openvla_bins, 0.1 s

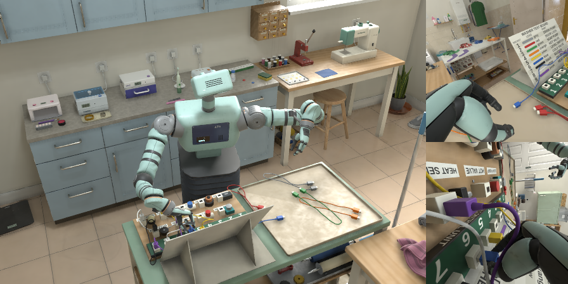R -95 364 1727, 34 94 -3, 90 -31 31, 5, tips 11 28 104, 13 53 105, 6 38 53. L 362 40 1882, -47 78 41, -16 -54 83, 16, tips 12 -20 105, 13 -59 105, 5 -37 62. Base. Camera 1320, -2 -84 -55

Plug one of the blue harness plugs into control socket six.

128 128 128 128 128 128 0 128 128 128 128 128 128 128 128 128 128 128 128 128 128 128 50 128 128 128 128 128 128 128 128 128 128 128 128
